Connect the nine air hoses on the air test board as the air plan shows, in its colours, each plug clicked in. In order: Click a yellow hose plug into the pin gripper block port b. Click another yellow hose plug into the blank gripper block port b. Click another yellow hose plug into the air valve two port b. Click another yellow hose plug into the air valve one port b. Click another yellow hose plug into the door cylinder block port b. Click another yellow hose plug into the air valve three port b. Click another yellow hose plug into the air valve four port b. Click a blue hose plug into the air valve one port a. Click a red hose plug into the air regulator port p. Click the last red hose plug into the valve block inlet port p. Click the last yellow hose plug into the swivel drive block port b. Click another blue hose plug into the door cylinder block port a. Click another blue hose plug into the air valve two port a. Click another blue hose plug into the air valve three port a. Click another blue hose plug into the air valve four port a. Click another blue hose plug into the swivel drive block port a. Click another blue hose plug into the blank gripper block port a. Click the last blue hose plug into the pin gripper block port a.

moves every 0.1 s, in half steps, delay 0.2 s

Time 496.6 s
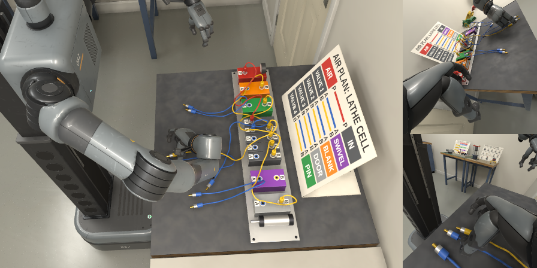C558 R465778409454589492477496597039t517509616i527584617m506544575r487540567e467677335 L490753520500600500440500580039t517492616i527415617m506456575r487460566e410651555

L500506502
hold
hold
R496504510500502500500
R493510518502504500500
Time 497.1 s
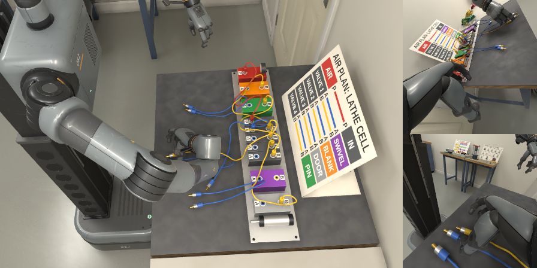C558 R465778409454589492477496597039t517509616i527584617m506544575r487540567e467677335 L489755521500600501440500580039t517492616i527415617m506456575r487460566e411651555

R493514520
R495516516
R496516510
R498514506
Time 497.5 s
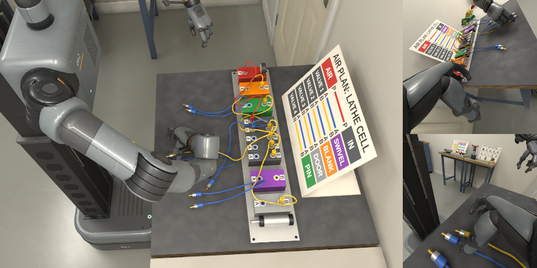C558 R464780412454589494478496598039t517509616i527584617m506544575r487540567e467680337 L489755521500600501440500580039t517492616i527415617m506456575r487460566e411651555

R498510510
R497504516
R495502520
R495502522
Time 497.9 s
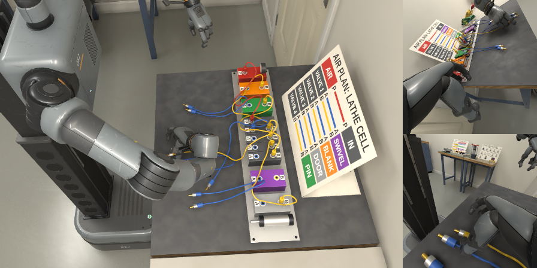C558 R464783414454589494479496598039t518508616i527584617m506544575r487540567e468682339 L489755521500600501440500580039t517492616i527415617m506456575r487460566e411651555

R495502522t499500499
R495502522t498500499
R497502518
R498500510
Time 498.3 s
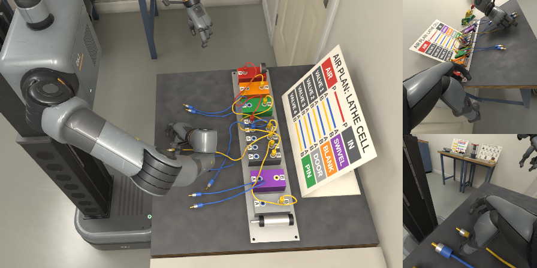C558 R463783419454589494478496598039t518508615i527584617m506544575r487540567e469683341 L489755521500600501440500580039t517492616i527415617m506456575r487460566e411651555

R498500504
hold
Rt499501501
hold
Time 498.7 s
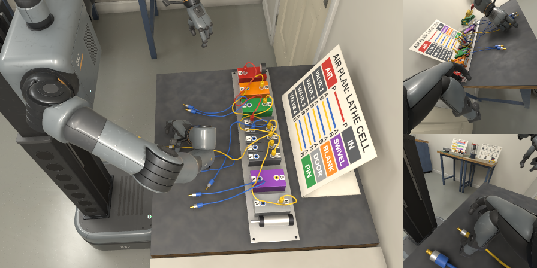C558 R462783421454589494478496598039t517508615i527584617m506544575r487540567e470683342 L489755521500600501440500580039t517492616i527415617m506456575r487460566e411651555

Rt500504496i500497496
R502504496498500498500t501509492i500491492
R504504494496500498500t501512493i499488493
R506502490492500498500t500511496i499489496
R506502488492500498500t500506499i499491499
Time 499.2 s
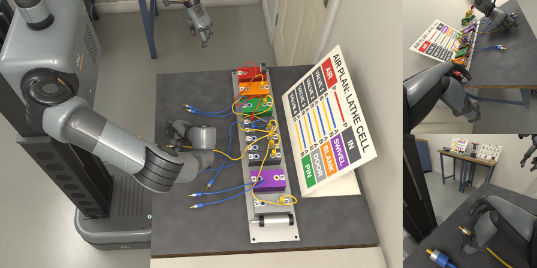C558 R463783420455589492478497598027t517516609i527576610m506544575r487540567e470683343 L489755521500600501440500580039t517492616i527415617m506456575r487460566e411651555

R506502488492500498500
R506504486490500498500
R506502488490500498500t500501500
R506502490492500498500t500502500
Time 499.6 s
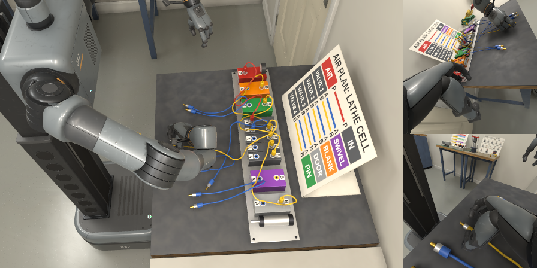C558 R464784417456589486479504598016t517522608i526567609m506544575r487540567e471680344 L489755521500600501440500580039t517492616i527415617m506456575r487460566e411651555

R504502490494500498500
R504502492496500498500t500501499i500498499m500500499r500500499
Rt500501500i500500499m500501500r500501500
R502500498498498500500t500501500i500501500m500501500
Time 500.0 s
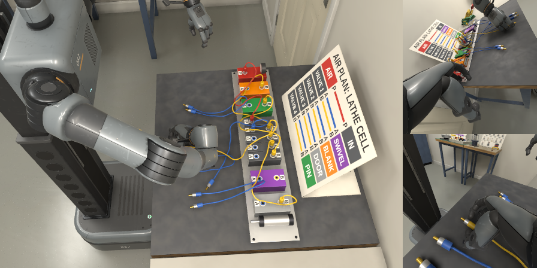C558 R465784415457589482479509597014t517524608i526567609m506544575r487540567e472678345 L489755521500600501440500580039t517492616i527415617m506456575r487460566e411651555

Rt500501500m500500501r500500501
hold
R498500500500502500500m500499500
R500500502500510500500
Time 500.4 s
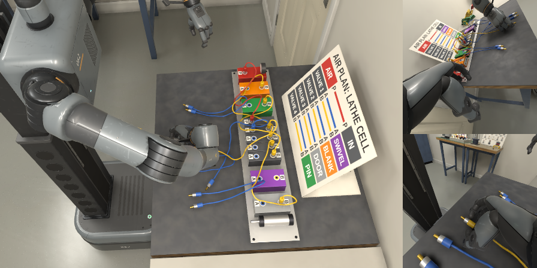C558 R465784415457588481478510597014t517526608i526567609m506544575r487540567e472678345 L489755521500600501440500580039t517492616i527415617m506456575r487460566e411651555

R504500502500520500500
R506502504500526500500
R506502504500528502500
R504500504500526502500
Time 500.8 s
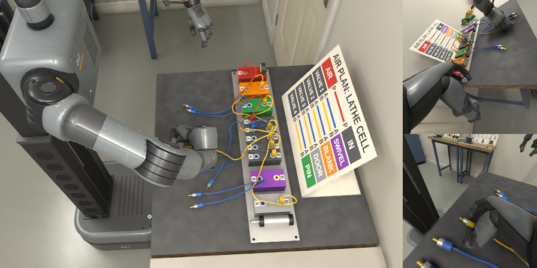C558 R466785416455588486490511599013t517526608i526568609m506543575r487540567e471678342 L489755521500600501440500580039t517492616i527415617m506456575r487460566e411651555

R502500504500520500500
R502500502502512498500
hold
R500500500500500500500
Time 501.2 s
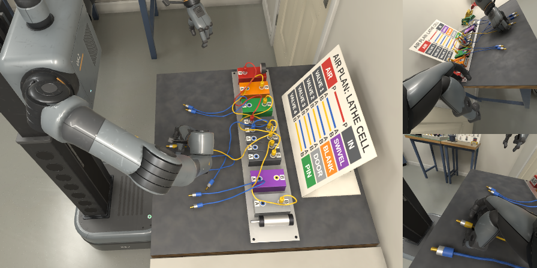C558 R466785417453588494505510599013t517526608i526568609m506543575r487540567e469679339 L489755521500600501440500580039t517492616i527415617m506456575r487460566e411651555

hold
R500502500
R500504500
R500508500
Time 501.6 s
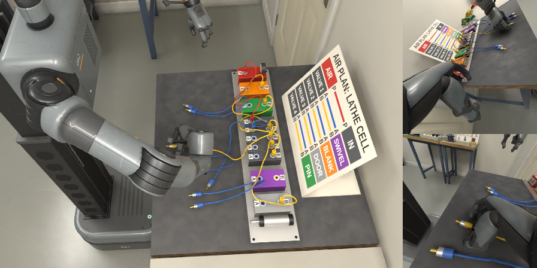C558 R467785417453588494505510599013t517526608i526568609m506543575r487540567e469679339 L489755521500600501440500580039t517492616i527415617m506456575r487460566e411651555

R500510500
R500510500
R500500500
Ri500500501
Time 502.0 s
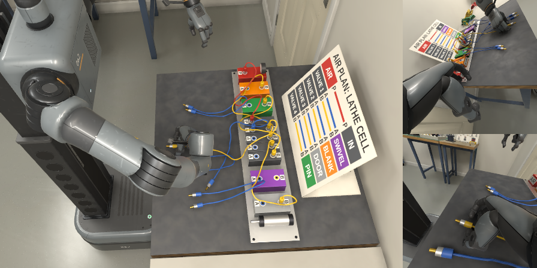C558 R467786417453588494505510599013t518525607i526567608m506543575r487540567e469680339 L489755521500600501440500580039t517492616i527415617m506456575r487460566e411651555

R500500500
hold
hold
hold
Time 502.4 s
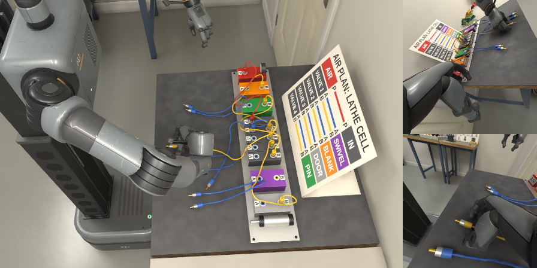C558 R467786417453588494505510599013t517525608i526567609m506543575r487540567e469680339 L489755521500600501440500580039t517492616i527415617m506456575r487460566e411651555

R500498498t500504500i500495500
R500496500t500505500
Ri500495500
Ri500495500
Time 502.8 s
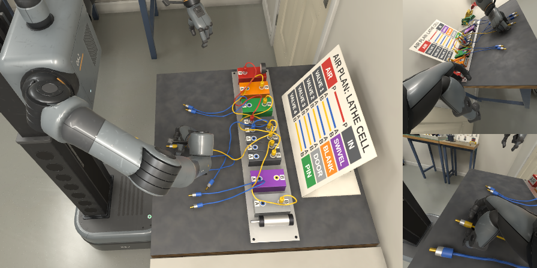C558 R467785417453588494505510599009t517528608i525564609m506543575r487540567e469679339 L489755521500600501440500580039t517492616i527415617m506456575r487460566e411651555

Ri500495500
Rt500501500i500495500
Rt500502500i500495500
Rt500501500i500499500
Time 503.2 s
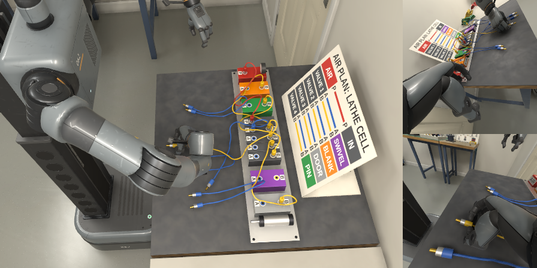C558 R467785417453588494505510599004t517530608i525558609m506543575r487540567e469679339 L489755521500600501440500580039t517492616i527415617m506456575r487460566e411651555

Rt501507496i500493495m500500498r500500498
Rt502516492i499486490m500500497r500500497
Rt503522488i498480485
Rt504520489m500500497r500500497
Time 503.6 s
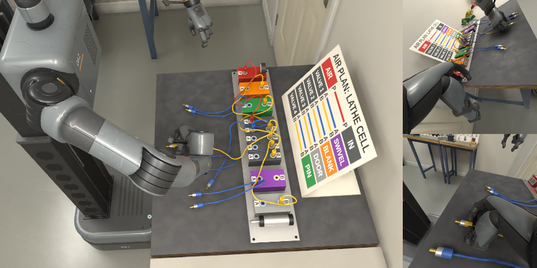C558 R467785417453588494505510599001t517533607i525556609m506543573r487540565e469679339 L489755521500600501440500580039t517492616i527415617m506456575r487460566e411651555

Rt505520490i499481487m500500497r500500497
Rt505516493i499484490m500500497r500500497
Rt504511495i499488493m500500497r500500497
Rt504509496i499490494m500500497r500500497
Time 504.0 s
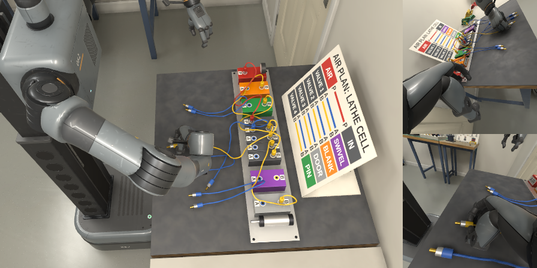C558 R467785417453588494505510599000t515533607i525555609m506544570r487540562e469679339 L489755521500600501440500580039t517492616i527415617m506456575r487460566e411651555

R500496498m500500497
R502480498m500500497r500501497
R508462496500500498500
R518446491502502486500m500501498
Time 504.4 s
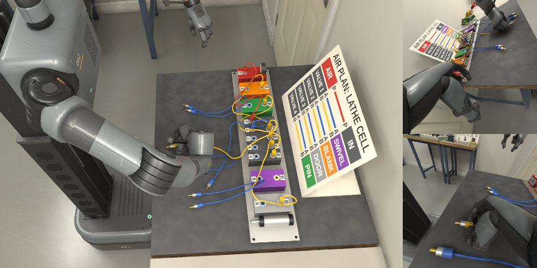C558 R467783417453588494505510599000t516533607i525555609m506544566r487540559e469678339 L489755521500600501440500580039t517492616i527415617m506456575r487460566e411651555

R526438485503504476500t504510496m500501498r500501499
R537438479503506470500t504511495i499488492
R545442474503506466500t504513494i499486491r500502499
R551448472503506464500t505516492i499484489
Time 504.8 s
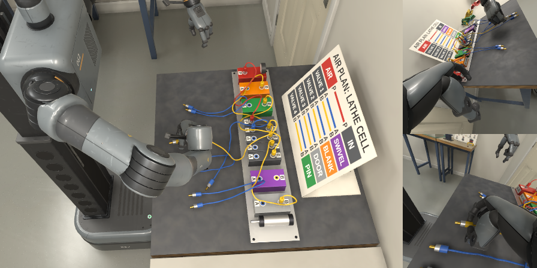C558 R473771414468595496510507599001t516533607i525555609m506545564r487542557e465666332 L489755521500600501440500580039t517492616i527415617m506456575r487460566e411651555

R555454470505506466500t505518491i499483488
R555460468505506466500t505517491
R555464468503506464500t504513494i499487491m500501499r500500499
R557466468503506464500t504510496i499489493
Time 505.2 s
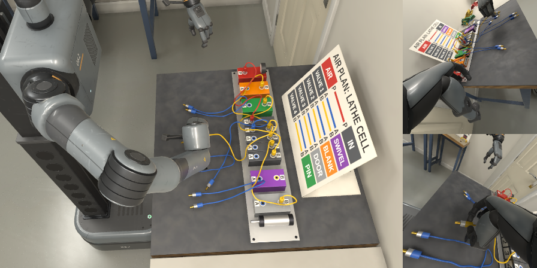C558 R485761407494600500516501599000t516533607i525555609m506545563r486543556e457658323 L489755521500600501440500580039t517492616i527415617m506456575r487460566e411651555

R557470468505508466500
R557476468505508466500r500500501
R557478468505506464500t504511495i499488492m500500501
R555478468503506464500
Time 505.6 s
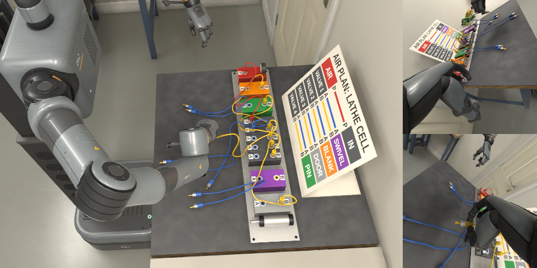C558 R499754401521598502520493598001t516533607i525555609m506546563r486543555e448657316 L489755521500600501440500580039t517492616i527415617m506456575r487460566e411651555

R555480468503508464500t505513494i499486491
R557480470505508464500t505516492i499484489
R555482470505506464500t506518491i499483487
R555484468505506464500t506520489i499481485
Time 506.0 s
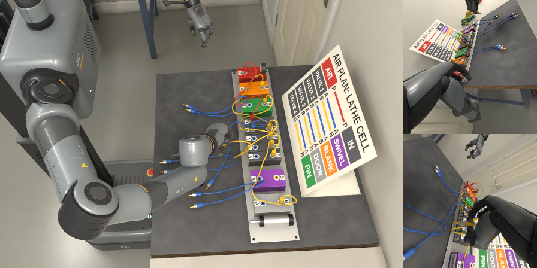C558 R512749394546589503522485596001t516533607i525555609m506546563r486543556e439666310 L489755521500600501440500580039t517492616i527415617m506456575r487460566e411651555

R557486470505508464500t506522487i498479483
R557488470505508462500
R557488472505508462500t506522488
R559492470505508464500
